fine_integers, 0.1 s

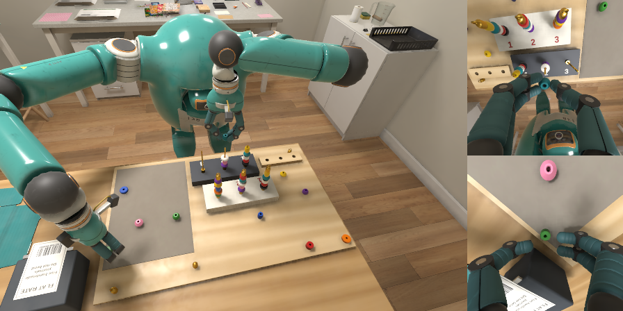R 562 -319 46, 0 0 -100, 71 71 0, 33, tips 0 -26 130, 12 24 130, -12 24 131. L 375 20 183, 1 1 -100, -17 -99 -2, 11, tips 0 16 146, 12 -12 147, -12 -13 147. Base. Camera 840 -95 622, -65 20 -74, 24 97 5
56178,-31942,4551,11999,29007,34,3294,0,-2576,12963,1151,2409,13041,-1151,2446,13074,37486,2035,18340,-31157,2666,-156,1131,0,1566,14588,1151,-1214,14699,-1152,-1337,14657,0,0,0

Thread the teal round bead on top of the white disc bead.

56167,-31933,4529,12000,29009,32,3287,0,-2568,12967,1152,2419,13032,-1151,2456,13065,37473,2036,16320,-31150,2676,-134,0,0,1146,14458,1151,-809,14577,-1151,-1168,14590,-2,4,0
